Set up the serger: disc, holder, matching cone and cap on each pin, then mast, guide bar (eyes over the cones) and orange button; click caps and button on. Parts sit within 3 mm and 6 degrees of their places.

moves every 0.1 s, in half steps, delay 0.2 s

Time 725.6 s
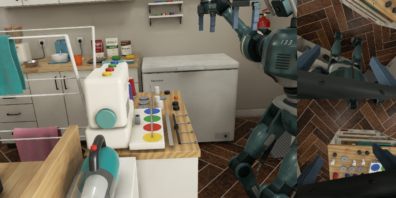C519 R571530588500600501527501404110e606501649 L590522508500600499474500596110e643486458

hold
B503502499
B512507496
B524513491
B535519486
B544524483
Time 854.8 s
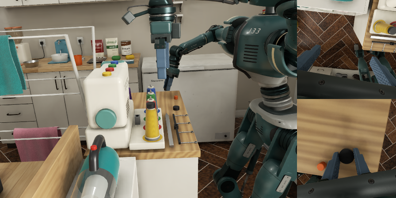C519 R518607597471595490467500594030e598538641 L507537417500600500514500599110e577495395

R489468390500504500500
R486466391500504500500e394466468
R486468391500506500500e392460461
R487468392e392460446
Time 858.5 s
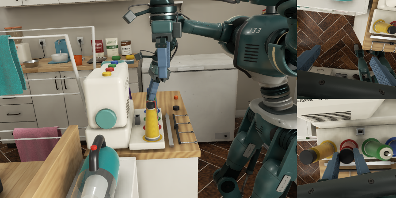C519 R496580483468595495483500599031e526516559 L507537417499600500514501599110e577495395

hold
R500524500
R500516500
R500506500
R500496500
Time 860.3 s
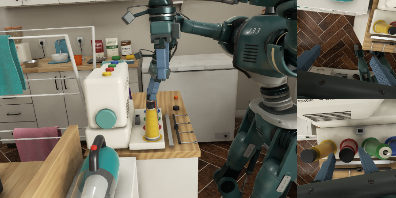C519 R497578483470595495483500598050e526515560 L507537417500600500514500599110e577495395

R549512566502494491500
R541538580503494487500
R534552585504494485500
R534554585504494488500e511522576
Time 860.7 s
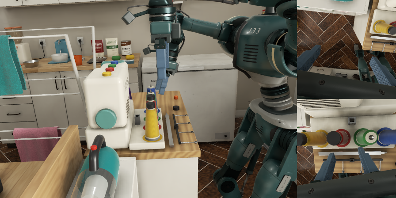C519 R506577493473596495480500598050e527513570 L507537417500600500514500599110e577495395

R533552583504494488500e516516575
R534552585503492487500
R534552585503492487500
R533552583503494487500
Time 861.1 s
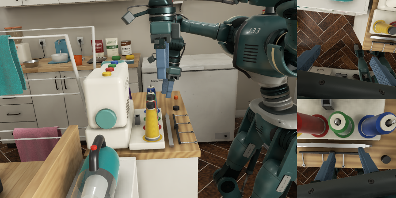C519 R514587511482598496475499597050e529517586 L507537417500600500514500599110e577495395

R533552583504494488500
R533552583506494487500
R531548579504494488500
R527542574503494490500
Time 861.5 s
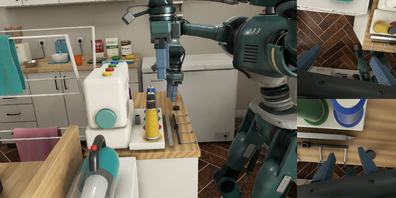C519 R521599529491600498470500595050e535524602 L507537417500600500514500599110e577495395

R521532556502494491500e529510537
R513522534
R506510515
R503504505501500498500
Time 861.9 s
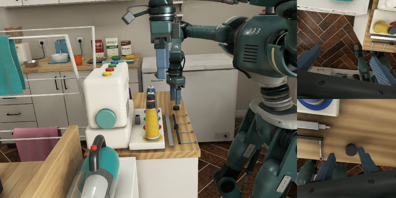C519 R526608544499600500466500594050e542528613 L507537417500600500514500599110e577495395

hold
hold
R498516499
R499532502
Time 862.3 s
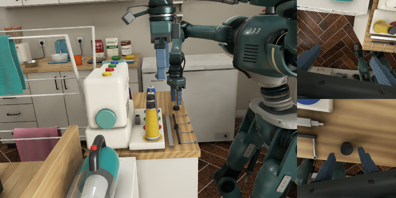C519 R527609546500600500465500594050e543528615 L507537417500600500514500599110e577495395

R499540502
R500536500500500500460
R500524500500500500460
R500510500500500500460
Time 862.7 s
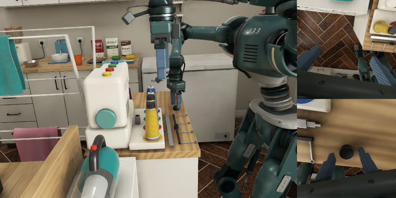C519 R527614546501600500465500594050e542531614 L507537417500600500514500599110e577495395

R500502500499500502465
hold
hold
R500488500500506500500
